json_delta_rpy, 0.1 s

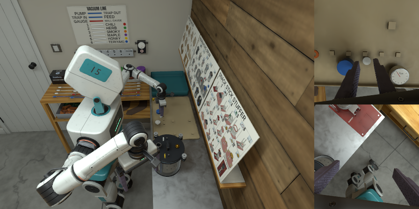R 359 -338 1295, 0 0 -100, -72 -70 0, 128. L 339 441 900, 0 0 -100, 36 -93 0, 33. Base. Camera 481 -702 1997, -11 75 -66, 99 15 -1

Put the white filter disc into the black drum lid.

{"left": {"position": {"x": -0.3, "y": -0.3, "z": -7.0}}}
